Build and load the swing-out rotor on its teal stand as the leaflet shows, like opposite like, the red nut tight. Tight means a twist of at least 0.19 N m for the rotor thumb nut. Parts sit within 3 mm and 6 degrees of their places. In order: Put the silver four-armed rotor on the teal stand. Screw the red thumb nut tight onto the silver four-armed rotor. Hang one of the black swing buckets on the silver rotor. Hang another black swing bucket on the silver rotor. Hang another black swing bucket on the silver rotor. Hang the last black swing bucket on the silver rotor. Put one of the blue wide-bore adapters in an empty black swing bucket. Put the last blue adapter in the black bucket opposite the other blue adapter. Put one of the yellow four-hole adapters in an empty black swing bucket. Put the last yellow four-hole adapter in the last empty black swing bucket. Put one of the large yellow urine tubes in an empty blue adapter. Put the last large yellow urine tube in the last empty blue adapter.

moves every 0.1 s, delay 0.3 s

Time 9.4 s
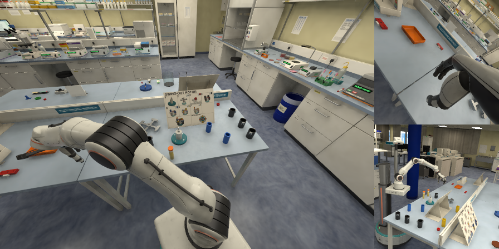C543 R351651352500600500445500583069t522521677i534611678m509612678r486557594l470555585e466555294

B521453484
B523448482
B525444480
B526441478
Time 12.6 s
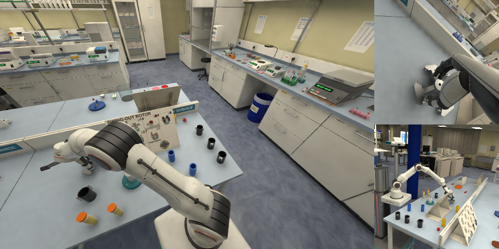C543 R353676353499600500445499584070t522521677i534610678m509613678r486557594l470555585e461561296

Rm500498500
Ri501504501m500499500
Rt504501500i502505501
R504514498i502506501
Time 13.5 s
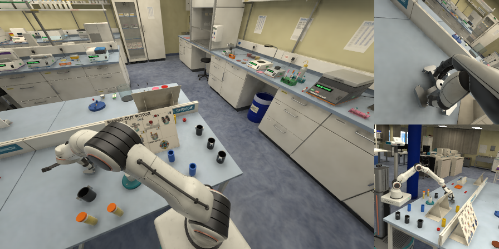C543 R352676354498600502445497583067t520523676i533610677m509613678r486557594l470555585e460562297

R502484500t497499500i499497499m500500499
R501491500i499496499m500501500
hold
hold
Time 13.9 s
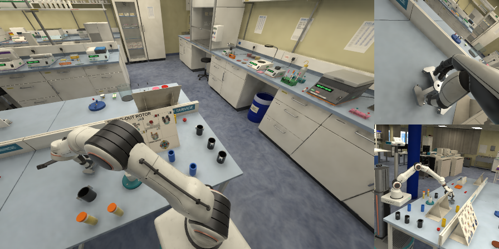C543 R353670353499600500445499584070t524522677i535615679m509611678r486557594l470555585e463559296

hold
hold
R503501507500499500500
R505504514500497500500
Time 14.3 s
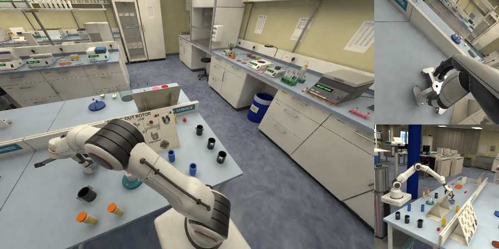C543 R353668353500600500445500584070t522521677i534612678m509612678r486557594l470555585e463559296

R506510518500495500500
R505515517500494500500
R503518511
R502519504
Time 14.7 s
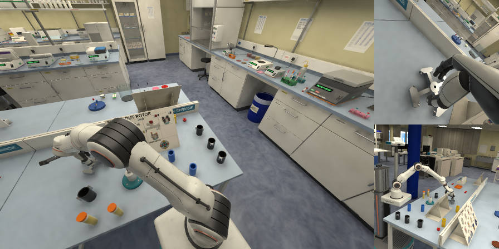C543 R354670357500600500443500582070t522521677i534612678m509612678r486557594l470555585e463559297

R502516499
R502510499
R501504499
R501501500
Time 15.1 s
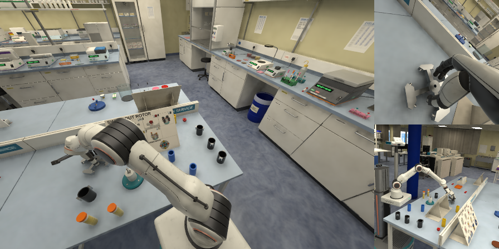C543 R355678361501600500439501579070t522521677i534612678m509612678r486557594l470555585e462563301

hold
hold
Rt500503500i500497500m500498501
Rt500508500i500491500m500492501
Rt500512500i500488500m500488500
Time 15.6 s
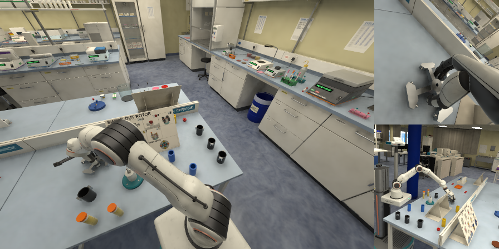C543 R355680361500600500439500579070t522521677i534612678m509612678r486557594l470555585e461564301

Rt500512500i500487500m500487500
Rt500511500i500494500m500489500
Rt500500499i500501499m500499499
Rt501514496i499492498m500494497r500501498l500500498
Rt502527492i498485496m499487494r500500496l500500496
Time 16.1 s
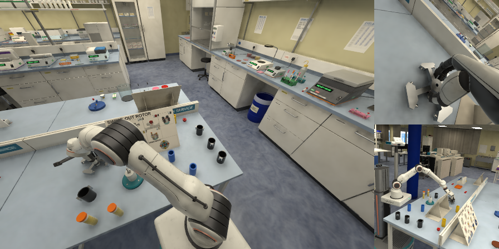C543 R355680361500600500439500579048t522532677i534601679m509600678r486557594l470555585e461564301

Rt503537488i498479495m499481493r500500496l501500496
Rt503537488i498480495m499481493r500500496l501501496
Rt503537488i498480495m499481493r500500496l501501496
R501495500t503537488r500500496
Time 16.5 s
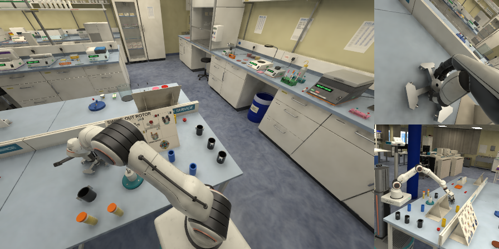C543 R355681361500600500439500579043t522535676i533599678m509599678r486557592l470555583e461564301

R501492500i499481495r500501496l500501497
R501486500r499501496l500501497
R501479500
R501473500r499501496l500501497
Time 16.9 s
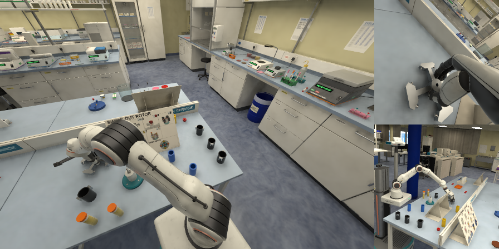C543 R355681361501600500439500579041t522536676i532597678m510598677r486557587l470556578e461564301

R501467499
R500464500
R501467499r500502499l500501499
R502480500
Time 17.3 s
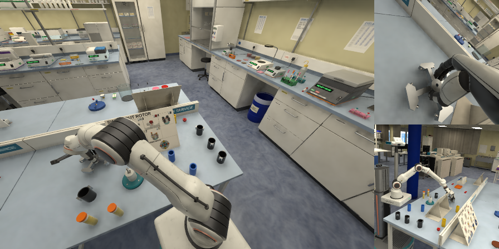C543 R356674361500600500439500579041t522535676i533597678m510598677r486558582l470558574e463561300

R501491500
R501497500i499482495r500502499
hold
R501494498
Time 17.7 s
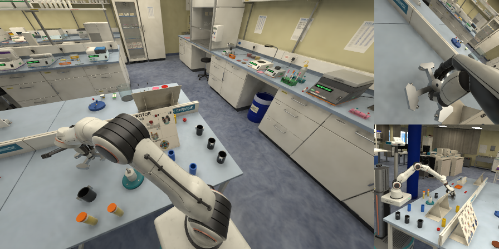C543 R355663361500600500439500579041t522535676i533597678m510598677r486559580l469559572e466557299

R501488492
R501482485500501500500
R501475476500503500500
R505473471500505500500
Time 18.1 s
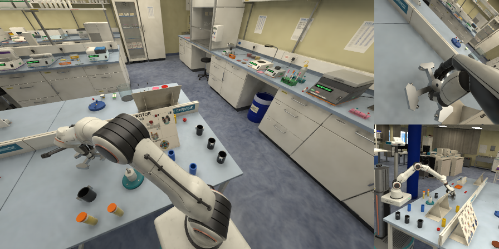C543 R355663361500600500439500579041t521535676i533597678m510598677r486561580l469559572e466557299

R517472470500506500500
R532474473499507499500
R542477479499508499500
R546481484499508499500
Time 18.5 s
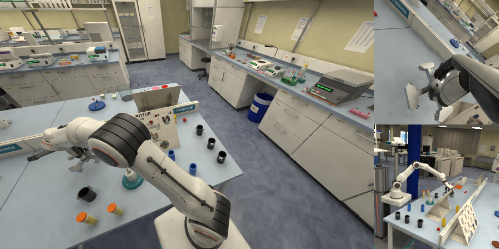C543 R356655352500600500443500582041t521535676i533597678m510598677r486561580l469559572e469552293

R548484487499508498500
R549485489499508498500
R549485490499508498500
R551486491499508498500
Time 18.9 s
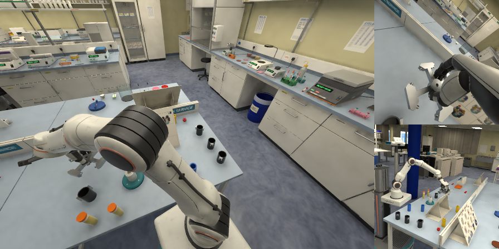C543 R371646342499600500452499588041t521535676i532597678m510598677r486561580l469559572e483542286

R551487491499506498500t504536488i500483495m497481493
R551488491499505498500
R550490492
R548493492
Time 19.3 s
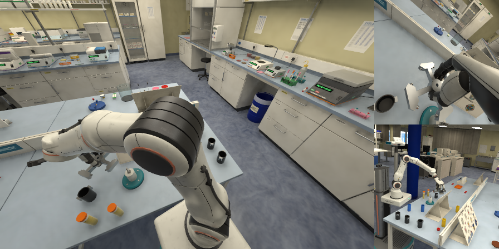C543 R392641337499600500463500593040t521536676i532597678m510598677r486561580l469559572e500534280

R541499493
R532503495
R521507497
R512508499
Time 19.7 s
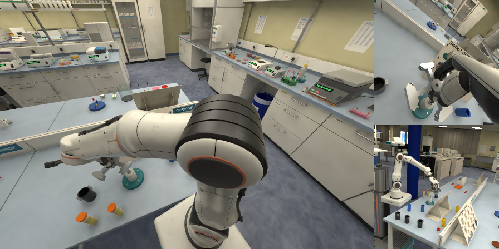C543 R413638334499600500467500595041t521535676i533597678m510597677r486561580l469559572e518531275

R505505499
hold
R501497500500500500500
hold
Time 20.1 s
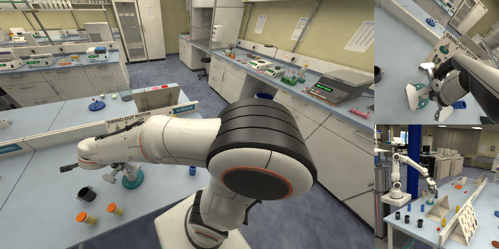C543 R422641332500600499467501595041t521535676i533597678m510597677r486561580l469559572e525531272

hold
hold
R502503501500501499500
R503509501
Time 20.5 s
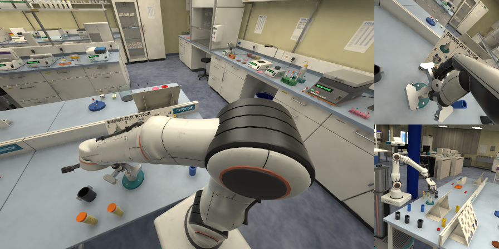C543 R422642332500600499467501595040t522535676i533597678m510597677r486561580l469559572e525531273

R503512501
R503511501499501499500
R502509501
R501507500
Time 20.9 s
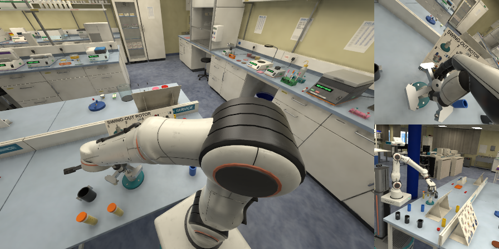C543 R423645332501600499468501595040t522535676i533597678m510597677r486561580l469559572e523531273

R502506500
R502504500
R501502500
R501501500
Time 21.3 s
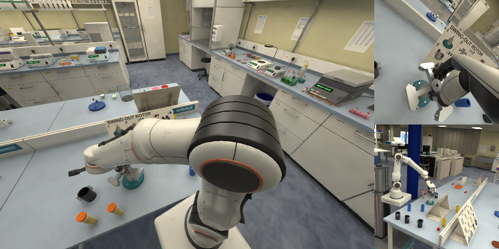C543 R423651332502600498469503595040t522535676i533597678m510597677r486561580l469559572e520531274

hold
hold
hold
R501498500t504537488i500484496
R501495500
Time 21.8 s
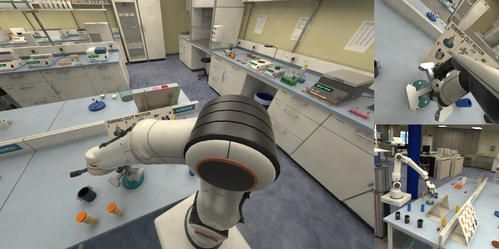C543 R423652332502600498469502595040t522535676i533596677m510597677r486561580l469559572e519531275

R500495499
hold
R500497499
R501500500t503536488i500484496
R501501500
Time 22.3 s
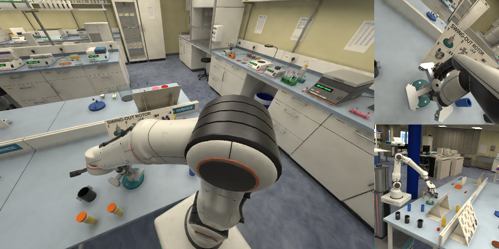C543 R423652332502600498469503595040t522536676i533597678m510597677r486561580l469559572e519531275

R501500500
R501498500t503535489i500485496m498482493
hold
hold
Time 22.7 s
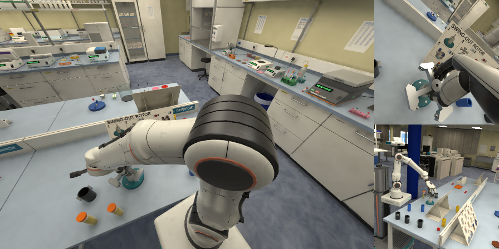C543 R423653332502600498469503595040t522535676i533597678m510597677r486561580l469559572e518531275

R501500500
R501504500
R501507500
R501506500
R501504500
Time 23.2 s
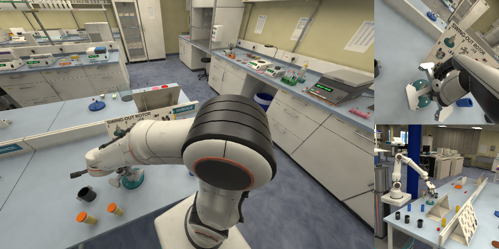C543 R423653332502600498469502595040t522535676i533597678m510598677r486561580l469559572e518531275

R501503500
R501502500
R501501500
R501500500
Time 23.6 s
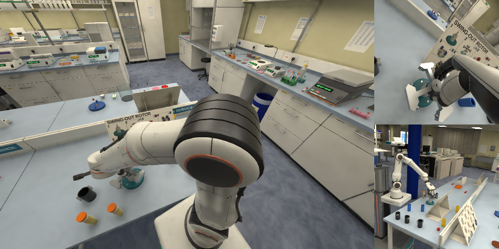C543 R423657332502600498469503595040t522535676i533597678m510598677r486561580l469559572e515531276

R501500500
hold
hold
hold
